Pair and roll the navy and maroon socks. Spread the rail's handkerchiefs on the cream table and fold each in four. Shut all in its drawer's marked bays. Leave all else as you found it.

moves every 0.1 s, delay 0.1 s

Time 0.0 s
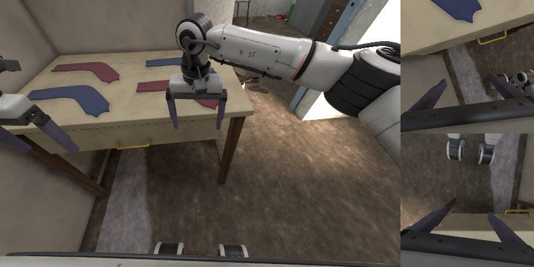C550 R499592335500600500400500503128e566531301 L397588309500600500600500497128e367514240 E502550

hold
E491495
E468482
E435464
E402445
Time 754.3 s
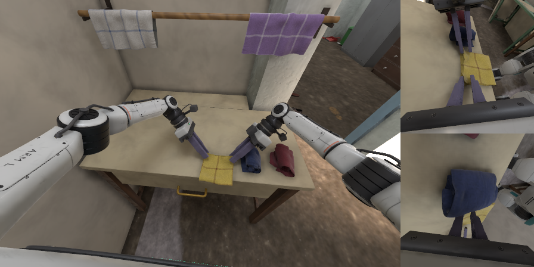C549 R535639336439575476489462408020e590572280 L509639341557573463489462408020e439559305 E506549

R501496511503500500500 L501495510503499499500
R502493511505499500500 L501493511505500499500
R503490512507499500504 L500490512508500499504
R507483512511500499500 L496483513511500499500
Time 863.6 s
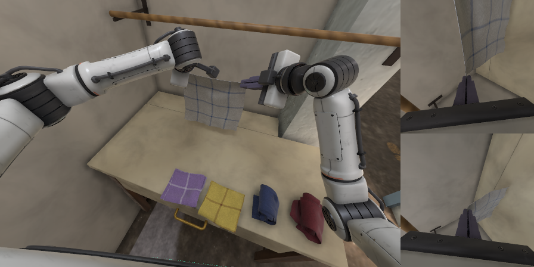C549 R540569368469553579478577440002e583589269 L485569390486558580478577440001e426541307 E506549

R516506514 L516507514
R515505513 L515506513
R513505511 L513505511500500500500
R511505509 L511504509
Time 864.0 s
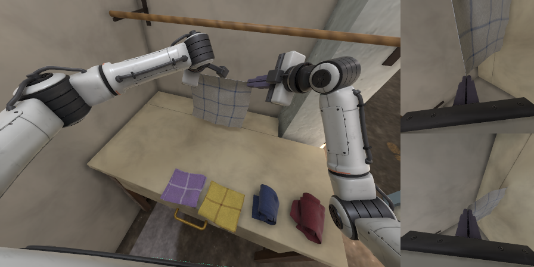C549 R548572374469553579478577440002e586588269 L492572396486558580477577440001e435542308 E506549

R506503506 L506502506
hold
hold
hold
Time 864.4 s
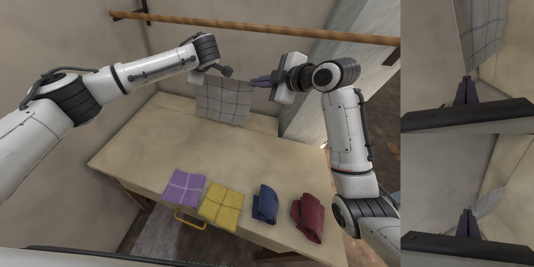C549 R551573377469553579478577440002e587587269 L495573399486558580477577440001e439542308 E506549

hold
R500500499499500501500
hold
hold
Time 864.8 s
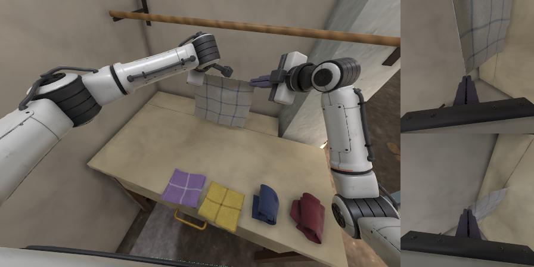C549 R551573377469553579477577440002e587587269 L495573399486558580477577440001e439542308 E506549

hold
hold
hold
hold
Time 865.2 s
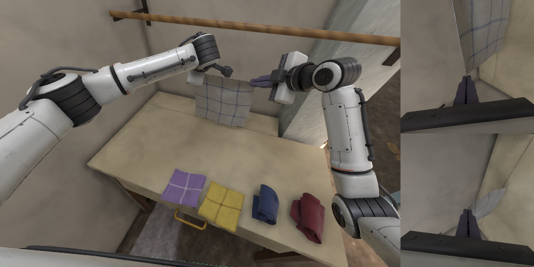C549 R551573377469553579477576440002e587587269 L495573399486558580477577440001e439542308 E506549

hold
hold
hold
hold
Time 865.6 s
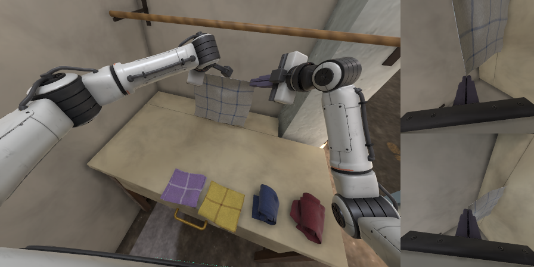C549 R551573377469553579477576440002e587587269 L495573399486558580477577440001e439542308 E506549

hold
hold
hold
hold
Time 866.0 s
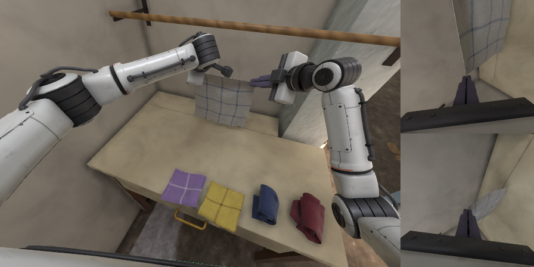C549 R551573377469553579477576440002e587587269 L495573399486558580477577440001e439542308 E506549

hold
hold
hold
hold
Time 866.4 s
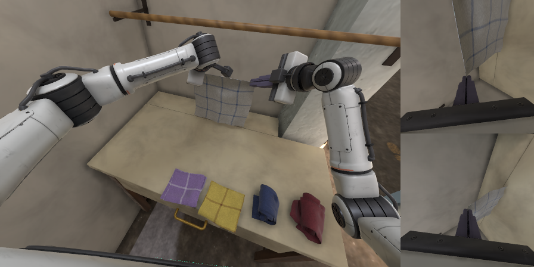C549 R551573377469553579477576440002e587587269 L495573399486558580477577440001e439542308 E506549

hold
hold
hold
hold
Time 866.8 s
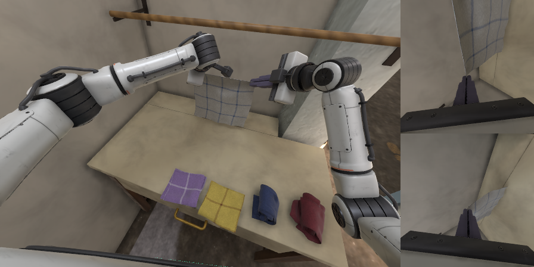C549 R551573377469553579477576440002e587587269 L495573399486558580477577440001e439542308 E506549

R501506502 L501507501499500501500
R501512503499501501500 L501513502498500501500
R501516502498501501500e495507496 L501516502498500501500
R500517501498500501500 L501517501498500501500
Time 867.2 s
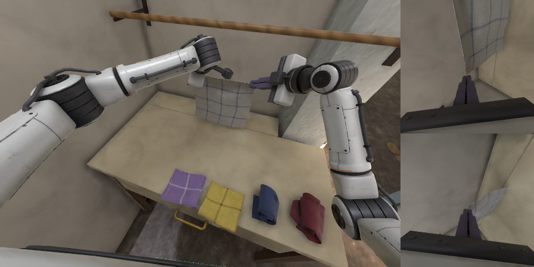C549 R551576378469553579477576439002e587588268 L495576399485559579477576439001e440543308 E506549

R499519499497500502500 L500519498497500501500
R499521497496500502500 L499521497496500501500
R498522495495500502500 L499522495495500502500
R497524494494500502500 L498523494494500502500e502503499
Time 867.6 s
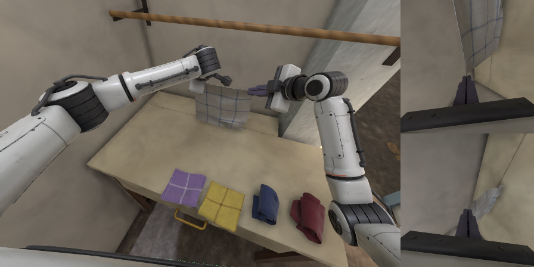C549 R551584377468556576475573436002e586590266 L495584399484562577475573436001e442546308 E506549

R497524493494500502500 L497524492494500502500
R496524491495500502500 L496524491495500502500
R496524489496500501500 L496524490496500502500
R495523488497500501500 L495523488496500501500
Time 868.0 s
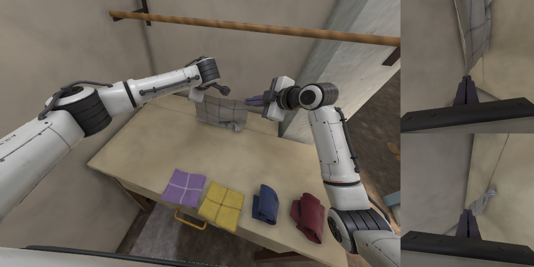C549 R549595374466561572472566430002e585593263 L494595395482567572473567430001e442549307 E506549

R494523485496500501500 L494524485496500501500
R494523483496500501500 L493524483496500501500
R493523482497500502500e496512483 L493523481497500501500
R493523481497500502500e495512482 L493522481497500501500
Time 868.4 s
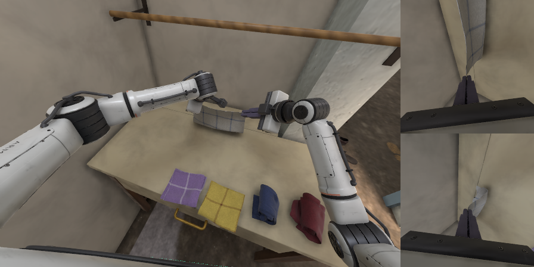C549 R547605368465564568471562427002e585597257 L492605389481571568472562427001e439554306 E506549

R492521480497500501500 L493522480496500502500
R492521480497500501500 L492521480
R492521480497500501500 L492521479497500501500
R492521479 L492521479
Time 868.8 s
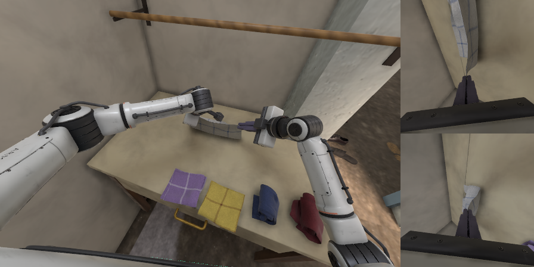C549 R543615359464566566470558425002e583602248 L488615380480573565470559425001e434559305 E506549

R492520479498500500500 L493520479498500501500
R492519478498499501500 L491519479
R491518478498499501500 L491518478498500500500e488506496
R491517478 L492517478498500500500
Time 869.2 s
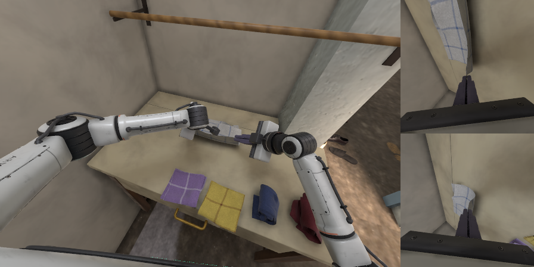C549 R540624349463568564470556423002e583606239 L485624371479575563470556423001e429564302 E506549

R491515478498500500500e494506478 L492515478498500501500
R492515478498500501500 L492515478498499501500
R492514479498500501500 L492514479498499501500
R492513479498500501500 L492513479498500501500
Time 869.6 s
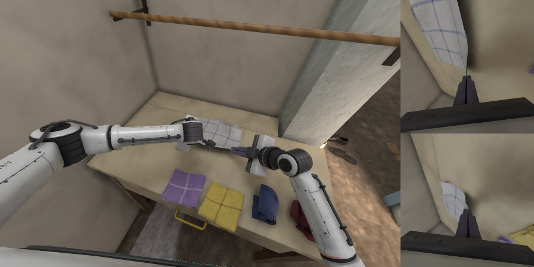C549 R536631340462569562469554422002e581608229 L481631361478576561470554422001e424567300 E506549

R492511479498500501500 L492511479498500501500
R492510479498500500500 L492510480498500501500
R492509480498500500500 L492509481498500501500
R492508482498500501500 L492508481498500501500
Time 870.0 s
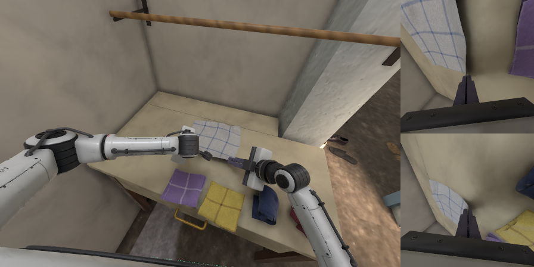C549 R532636330462570560469552420002e581609221 L477636352477577559469552420001e420569297 E506549

R493506483 L493506482498500500500
R494504484499500501500e495501486 L495504484498500500500
R495503485 L495503486
R495501488 L495501488
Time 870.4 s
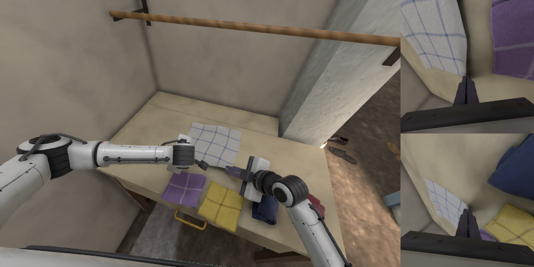C549 R529638323461571559468550419002e579610214 L474639344477579557469550419001e417571295 E506549

R497500493 L497500493
hold
hold
L500500500
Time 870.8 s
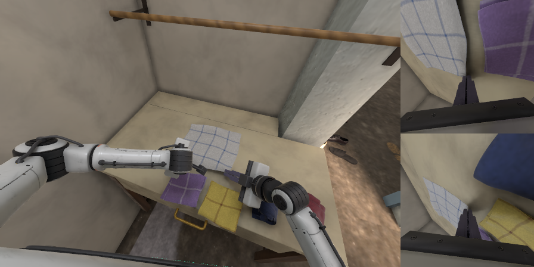C549 R528639319461571559468549419002e579610211 L473639341477579557469549419001e415572294 E506549

hold
R501500501 L500500501
R503498506 L502497506501500500500
R505495512501500499500 L505494512
R506492515 L506492516501500500500
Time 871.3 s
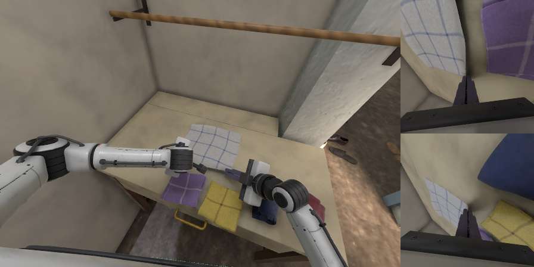C549 R529638321461571559468550419002e579610212 L474638342477578558469550419001e416571295 E506549

R507491517501500499500 L507490518501500499500
R508490519501500499500 L508489519502500499500
R508488521502500499500 L508488520e508491507
R508486522 L508487521502500499500e509490508
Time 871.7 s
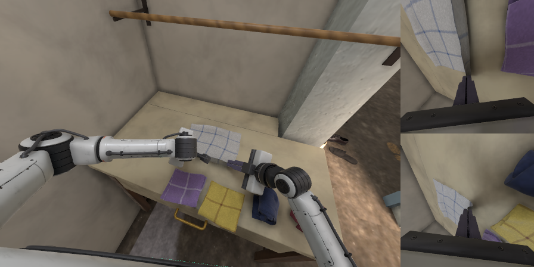C549 R532634329462570560469552420002e580610220 L477634350477577559469552420001e419570297 E506549

R509486522502499499500 L508486522502500499500
R509485523502499499500 L509484523502501499500
R509483524502500499500e500497521 L510482524503501499500
R509481524503500499500 L509481524503500499500
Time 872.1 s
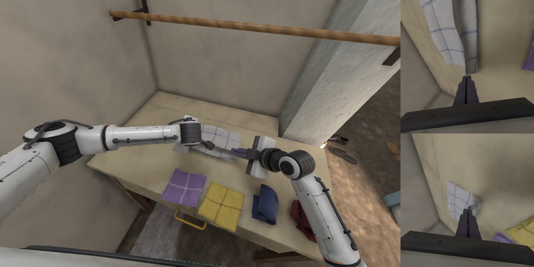C549 R536627339463569562470555422002e582608229 L481627360479576562470555422001e423565300 E506549

R509480524503500499500 L509480524503500499500
R510479524503501499500 L509479524503500499500
R509478524503501499500 L510478524503500499500
R509478524503500499500 L510477524503500499500
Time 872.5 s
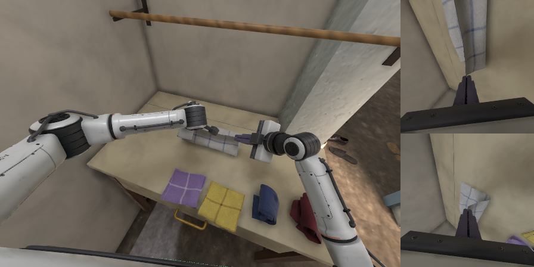C549 R540618350464567565471558424002e583606239 L485618371479573565471559424001e427561303 E506549

R509477524503500499500 L509477524503500499500
R509476523504500499500 L508476523504500498500
R508475523505500498500 L509475522505501498500
R508475522505500498500e499491518 L508475522506500498500
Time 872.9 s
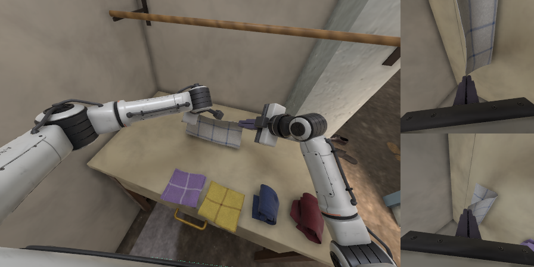C549 R544608360465564569472563427002e585602249 L489608382481570568472563427001e432557305 E506549

R508475521506500498500e499491517 L508474522506500498500
R508475520506500498500e501491515 L508474520506500498500
R508475519506500498500e501490515 L507475519506500498500
R507476518506500498500 L508476518506500498500
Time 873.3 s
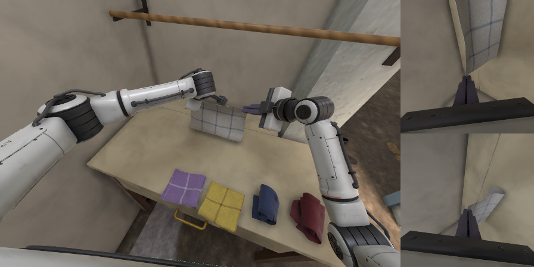C549 R548597370467559574475569433002e585597257 L492596391483565574474570433001e436552307 E506549

R506477517506500498500 L507477517506500498500
R506478516506501497500 L506478516506501498500
R506479516506501497500 L506479515506501497500
R505480514506500498500 L505480514506500497500
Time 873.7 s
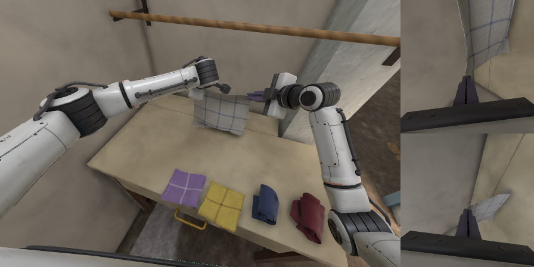C549 R550587377469554579477576439002e585593263 L495586398485559579476576439001e440549307 E506549

R505482513506500498500 L505482513506500498500
R505484511505500498500 L504485511505500499500
R503486509504500499500 L504487509504500499500
R502492505 L502492506503500499500
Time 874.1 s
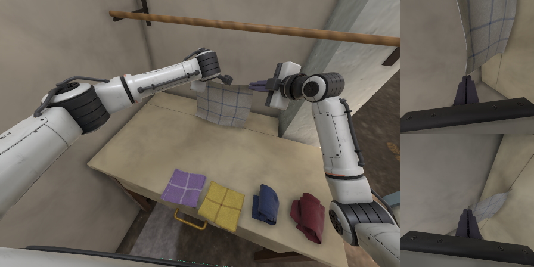C549 R553579383471548582479581445002e586590267 L497579404487553584478581445001e442547308 E506549

L501497502
hold
R500500500
hold
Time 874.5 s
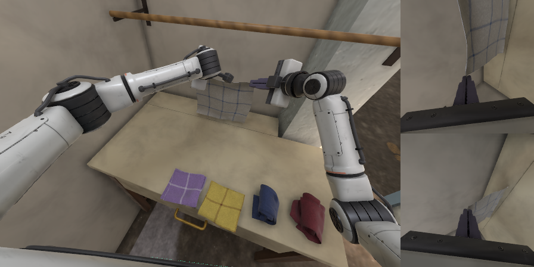C549 R553578383471547583479582446002e586589267 L498577405487552585479582447001e443546308 E506549

hold
hold
hold
hold
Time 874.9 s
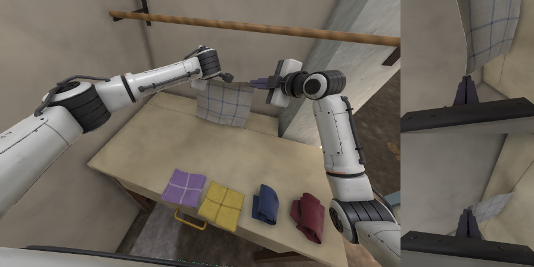C549 R553578383471547583479582446002e586589267 L498578405487552585479582447001e443546308 E506549

hold
hold
hold
hold
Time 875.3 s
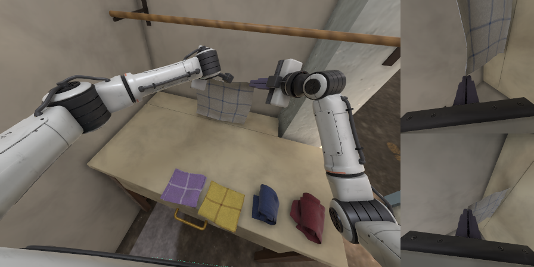C549 R553578383471547583479582446002e586589267 L498578405487552585479582447001e443546308 E506549

hold
hold
R499504497 L498504497499500500500
R498508493499500500500 L497508493498500500500
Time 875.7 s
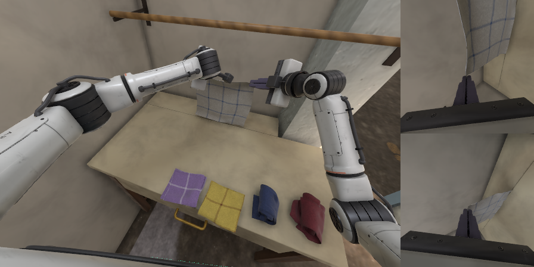C549 R553578383471547583479582446002e586589267 L498578404487552585479582447001e443546308 E506549

R497510490 L496511491498500500500e492501500
R496511489498500501500 L495511489498499501500
R496511488497500502500 L495511488497499501500
R495511486496499502500 L495511486496500501500
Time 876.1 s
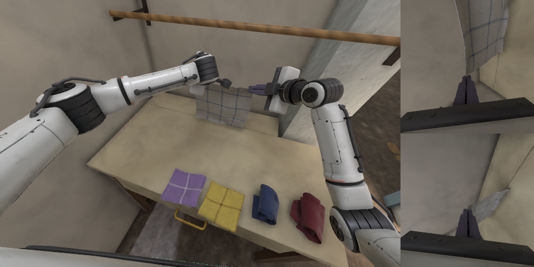C549 R551582379470549582478580444002e586592264 L496582400486554583478580444001e440547308 E506549

R494511484496499501500e497507492 L494512484495500502500
R494512483495500501500 L493512483495500502500
R493513483495500502500 L493513483495500502500
R493515483495500502500 L494514483495500502500
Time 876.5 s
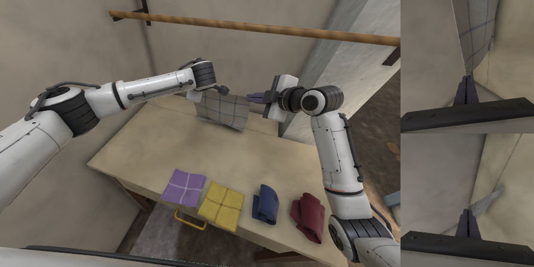C549 R549587372469554578477576439002e586595260 L493587393485560579476575439001e436549307 E506549

R494517483495500502500 L494516484495500502500
R494518484495500502500 L494519484495500502500
R494520484495500502500 L494520484495500502500
R494521484494500502500 L493520484495499502500
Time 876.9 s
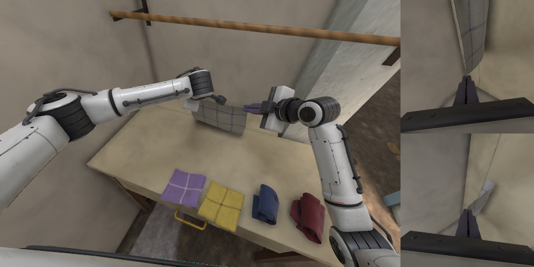C549 R546595364467558574474570434002e585598256 L490595386483565574474570433001e433551306 E506549

R494522485495500501500 L494522484495499502500
R494522486496500501500 L495523485495500501500
R495523486496500502500 L495523486495500501500
R495523486496499502500e496508486 L494523486496500502500
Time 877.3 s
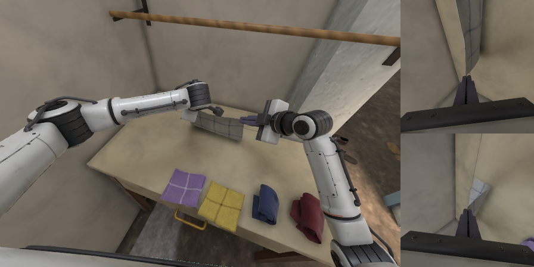C549 R543605358466563570473565429002e585601250 L488605379482570569473564428001e430555305 E506549

R495523486496499501500 L495523486496500502500
R495523486496500501500 L495523486496500501500
R494523485496501501500 L494522485497500501500e494506497
R494522484497500501500 L494522484497500501500
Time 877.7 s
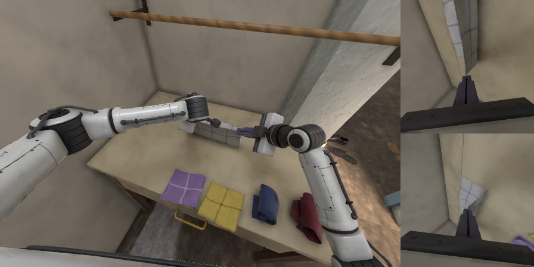C549 R541615351464566566472560425002e584604243 L485615373480573565471559425001e429559304 E506549

R494521484498500501500 L494521484497500501500
R494521483498500501500 L494521484
R493520483498500501500 L494520483498500501500
R493518483498500501500 L493518483498500501500
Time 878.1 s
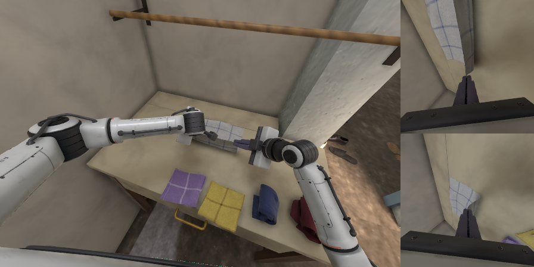C549 R538624344463567564471557423002e583607235 L483624365479575563471557423001e426563302 E506549

R494517483498500500500 L493517482498500501500
R494516483498500500500 L493515482498500501500
R493514483498500501500e495503482 L494514482498500500500
R493513482498500501500e495502482 L493513483498500500500
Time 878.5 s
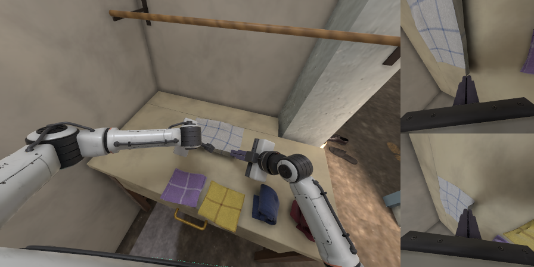C549 R535632337463569562470555422002e582609227 L480631358478576561470554422001e423567299 E506549

R494512482498500501500e497502483 L493512483498500501500
R494511482498500501500e498501484 L494510483498500501500
R493509483498500501500e498501486 L493509483498499501500
R493507484498499500500e498500487 L493508483498499501500
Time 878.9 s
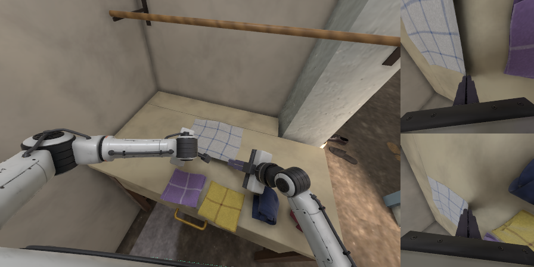C549 R532637329462570561469552420002e580610220 L477636350478578559469552420001e419569297 E506549

R494506485498499500500e498500488 L495506484498500501500
R495505486 L495505486
R495504487 L495504487499500500500
R496502489 L495502489
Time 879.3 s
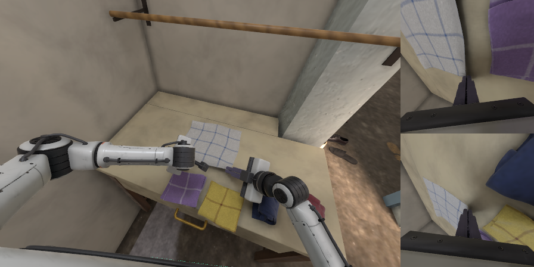C549 R530639322461571559470551419002e579610214 L474639343477578557469550419001e417571295 E506549

R498500494
L500501498
R500500500
L500500500
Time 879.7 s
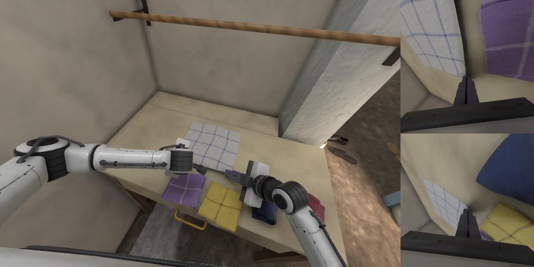C549 R529640320461571559470550419002e579609211 L473639341477579557469550419001e415572294 E506549

R500500500500501500510 L500500500500500500510
R500499500500501500507 L500499500501500500507
R499498499501500500517 L499499499501500500517
R499497499 L499498499501501500500
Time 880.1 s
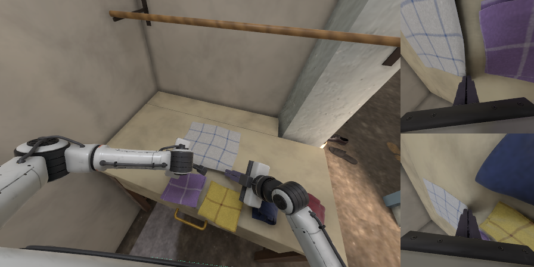C549 R529639320462571559469551420002e579610211 L473639341477578558469551420001e416572294 E506549

R500497499501500500524 L499498499502501500524
R500497499502501500500 L499497499
R500498499 L500498499501500499500
hold
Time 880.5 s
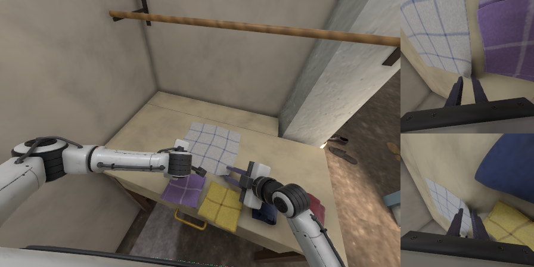C549 R529638319462569561469553421026e579609210 L473638340478577560469552421025e415572294 E506549

hold
R500500500
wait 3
R499500497 L499500498
R498499493499499500500 L498499495499500501500
R498499491 L497499493
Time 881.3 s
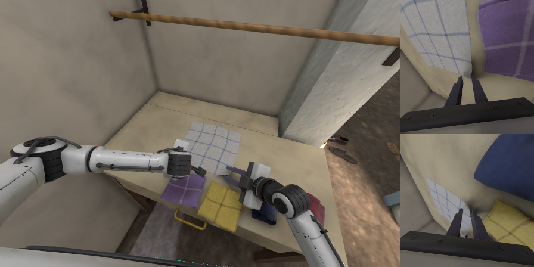C549 R528638319462569561469553421026e578609209 L473638340478577560469553421025e414572294 E506549

R498498491499500500500 L498498494499500500500
R498497492498500500500 L497497494498499500500
R497496494498500500503 L497495496497499501503
R498493496495501499500 L499492497495501500500
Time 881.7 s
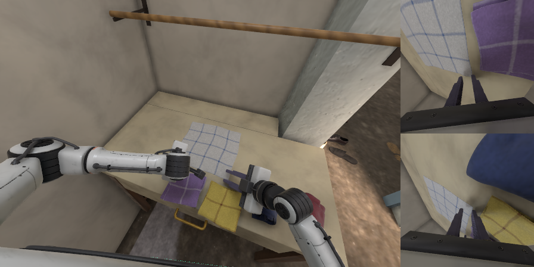C549 R528637315462571560469551420026e579609207 L472637337477578558469551420025e413572294 E506549

R499489496492503497504 L500489497493502498504
R500485498491504496500 L499486498492503498500
R500484500490504496508 L500484500491503498508
R504485508488504494500e482503547 L502485507489502497500
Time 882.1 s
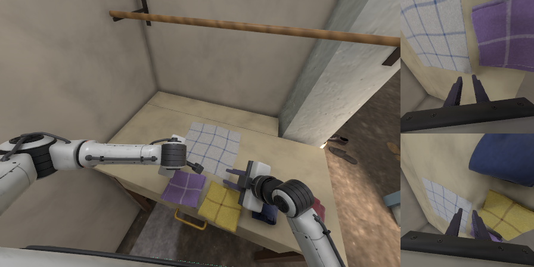C549 R527632313467578554468544416030e575610214 L471632336480584551467544416029e410568294 E506549

R508487517485504492508 L506487516486502496508
R511490527483504492500 L511489525485503495500
R514492533483504492500 L515491531485503495500
R514495533485503493500 L515496531487502496500
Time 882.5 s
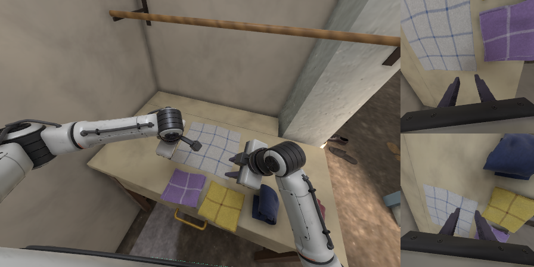C549 R530626320478590537466529410046e568609239 L474626342486593534466528410045e411562297 E506549

R512499530487502493500 L514500528488502496500
R510503526488501493500 L512504525490501495500
R509506524489501493503 L510506523491501496503
R508509523491501494500 L509509522492501497500
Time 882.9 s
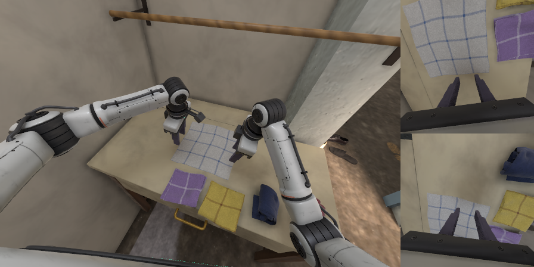C549 R535626334489598517465512407046e565599262 L480626355493599515465512407045e422559302 E506549

R508511522492501494500 L509510520492500497500
R507511519493501495500 L508511517493500497500
R505510515494501496500 L506510515495500497500
R503506508 L503506509
